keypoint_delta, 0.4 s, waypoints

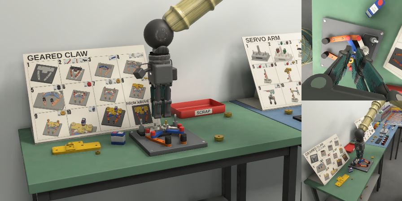R 18 333 1206, 0 100 -1, -27 1 96, 13. Base. Camera 1188, -1 24 97, 100 4 0

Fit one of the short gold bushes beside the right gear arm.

R510520515499500513503500488 B500500500
